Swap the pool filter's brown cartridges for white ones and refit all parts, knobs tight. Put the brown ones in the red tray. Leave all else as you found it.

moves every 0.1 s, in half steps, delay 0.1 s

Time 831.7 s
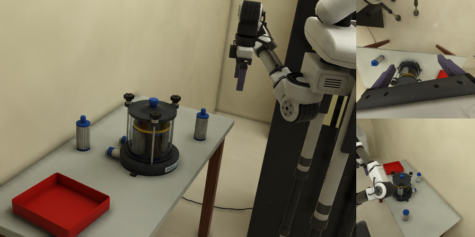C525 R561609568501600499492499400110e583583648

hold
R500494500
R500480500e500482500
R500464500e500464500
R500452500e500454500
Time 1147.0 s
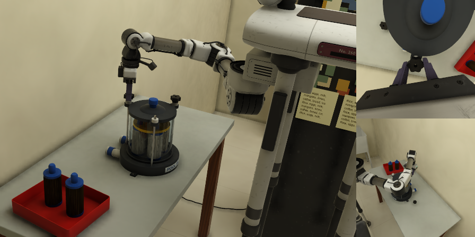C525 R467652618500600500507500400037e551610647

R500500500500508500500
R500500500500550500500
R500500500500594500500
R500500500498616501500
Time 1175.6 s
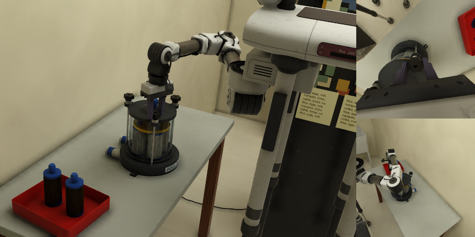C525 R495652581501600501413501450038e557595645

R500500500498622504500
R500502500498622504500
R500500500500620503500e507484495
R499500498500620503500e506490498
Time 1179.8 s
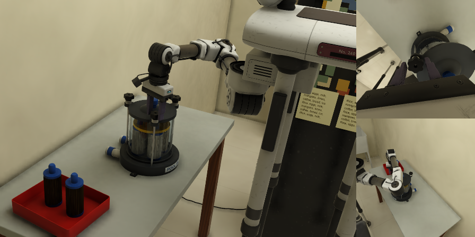C525 R495652581499600501415499553047e555607647

R500502500500378497500e500496500
R500500500502380499500e500498500
R500500500500380500500e502500499
R498500501500378500500
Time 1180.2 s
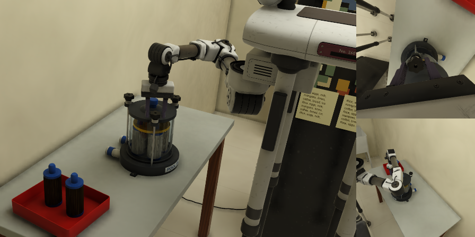C525 R495652581500600500405500469047e555606647

R500500500502378499500e500498500
R500500500502378499500e499494498
R500500500502380499500e502490499
R500500500500380497500e500496500
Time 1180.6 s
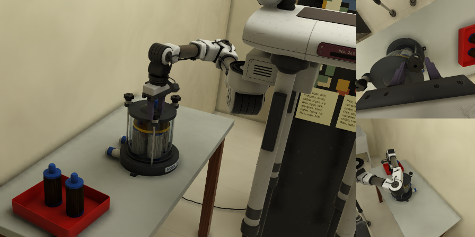C525 R495652581500600500464500407047e555606647

R500500500502380499500
R500500500502382499460
R500500500500418500460
R500500500500464500460
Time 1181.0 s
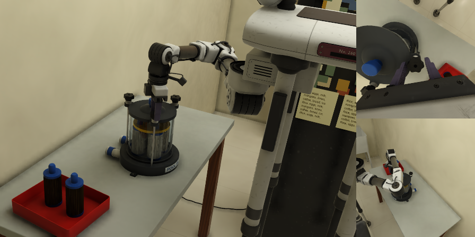C525 R495652581500600500545501411047e554611647

R500500500500492500460
R500500500500502500490
R500500500500540500490
R500500500500586500490e512460499
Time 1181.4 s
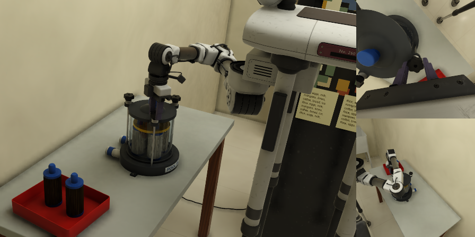C525 R495652581500600500549500413038e554610647

R500500500500614500500
R500500500498620501500
R500500500498622501500
R500500500498622501500
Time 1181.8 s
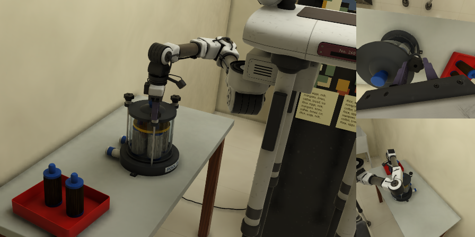C525 R495652581500600500471500404038e556600646

R500500500498622501500
R500500500500622503500
R500500500500622503500
R500500500500620503500
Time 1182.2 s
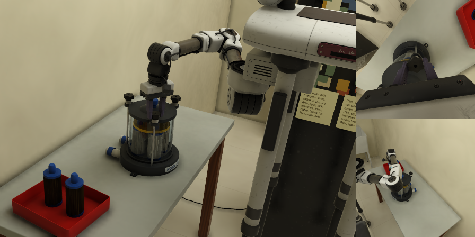C525 R495652581501600501408501461038e559590644

R499500498500620503500e509480496
R499500498500622503500e508488497
R499500498501622504500e504504502
R499500498501620504500e504496499
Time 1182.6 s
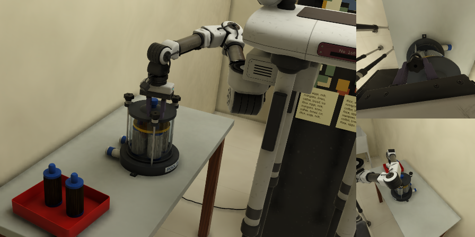C525 R495652581501600500411501546038e559587643

R499500498501620504500e502506503
R497500500501622504500e504496499
R497500500502622503500e502502503
R498500501502622503500e502496499
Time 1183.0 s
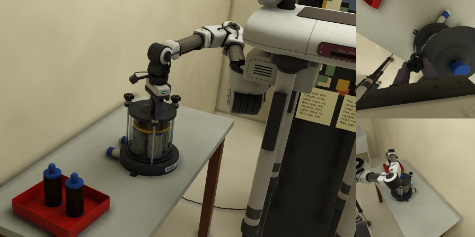C525 R495652581501600499478501598038e560587643

R498500501502620503500e498504501
R498500501501620502500e500492497
R498500501501622502500e497502500
R498500501501622502500e500494497
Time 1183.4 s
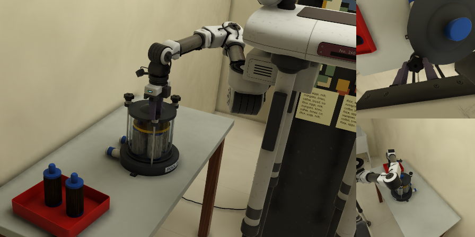C525 R495652581500600499560500580038e560587643

R498500501501622502500e498504501
R498500501501622502500e500492497
R498500501501622502500
R498500501501618502500
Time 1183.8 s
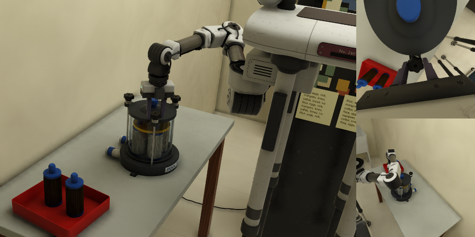C525 R495652581500600500600500504038e560585642

R498500501501582502500e508466487
R498500501501536502500
hold
hold
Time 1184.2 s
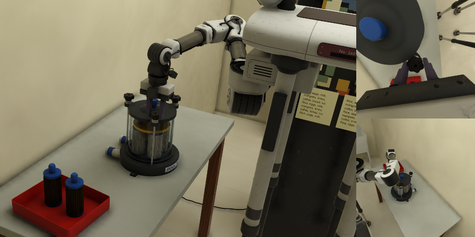C525 R495652581501600500590499457038e561581640

R500500500501500502510
R500500500501500502509
hold
hold
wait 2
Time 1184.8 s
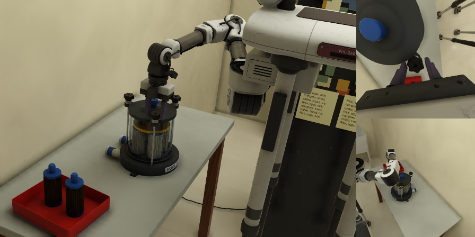C525 R495652581500600500590500457047e561580640

R498500501500496500500
R500500500500460500500
R500500500500414500500
R500500500500386500500
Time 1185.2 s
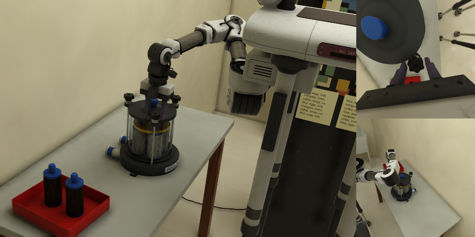C525 R495652581500600500597500476047e561584642

R500500500502380499500
R500502500502380499500e483552514
R500500500502380499500
R500500500500378500500
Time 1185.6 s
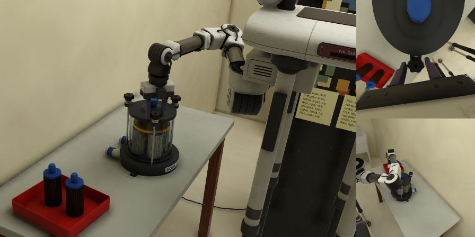C525 R495652581500600500582500558047e558595645

R500500500502378499500
R500500500502380499500
R500500500502380499500e485548506
R500500500502378499500
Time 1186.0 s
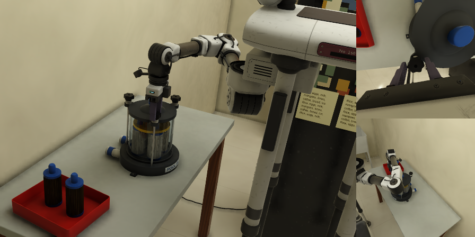C525 R495652581500600500508500600047e556604646

R500500500502378499500e500508503
R500500500502380499500
R500500500500380497500e498504501
R500500500499378498500e502500499
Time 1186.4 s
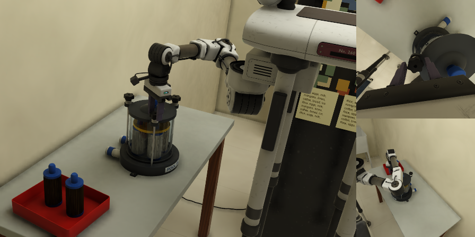C525 R495652581500600501429499570047e554607647

R500500500500378500500
R502500499502380499500e504494502
R500500500502384499460e499494498
R498500501502418499460
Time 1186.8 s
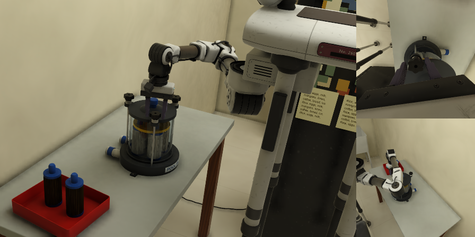C525 R495652581500600500400500491047e555606647

R500500500500464500460
hold
R500500500500500500460
hold
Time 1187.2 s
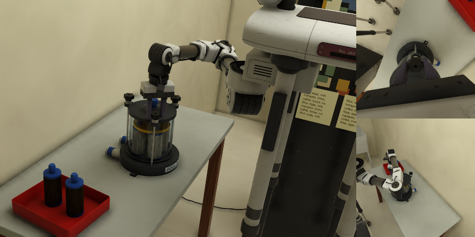C525 R495652581500600500406500465037e555607647

R500500500500504500500
R500500500500538500500
R500500500498580501500
R500500500498606501500
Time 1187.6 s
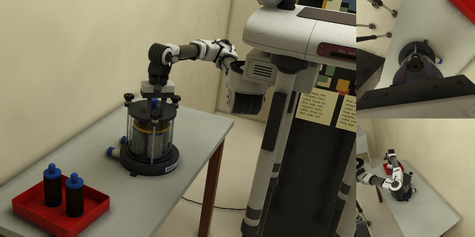C525 R495652581500600501400500492037e555604646

R500500500498614501500
R500500500498616501500
R500500500500614503500
R500500500500614503500
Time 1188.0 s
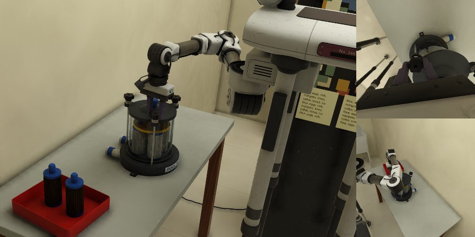C525 R495652581501600500426500568037e557595645

R500500500500614503500
R500500500501614504500
R500500500501614504500e512480496
R500500500501614504500e506494498
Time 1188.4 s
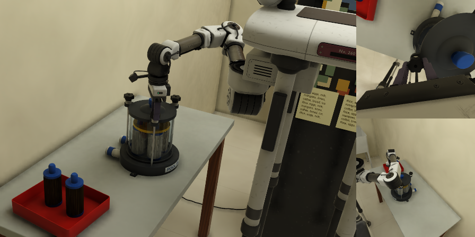C525 R495652581501600500500500600037e560587643

R500500500500612503500e502508503
R500500500501590502500e498510504
R500500500501558502500
R500500500501540502500
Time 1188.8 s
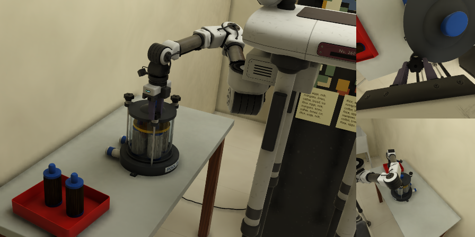C525 R495652581501600500559500581037e559588643

R500500500501534502500
R500500500501534502500
R500500500500534503500e503504500
R500500500500534503500e499526508
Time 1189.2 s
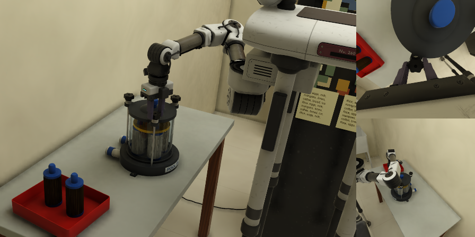C525 R495652581501600500577500564037e560586642

R500500500500534503500
R500500500500528503500e500506500
R500500500500520503500
R500500500500514503500
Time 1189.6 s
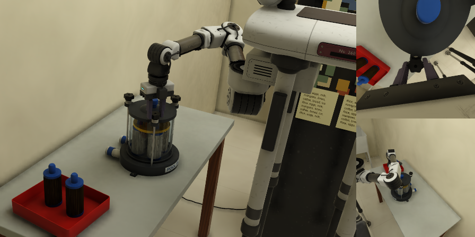C525 R495652581501600500587499549037e559588643

R500500500500512503500
R500500500500512503500
R500500500500514503500
R500500500500514503500
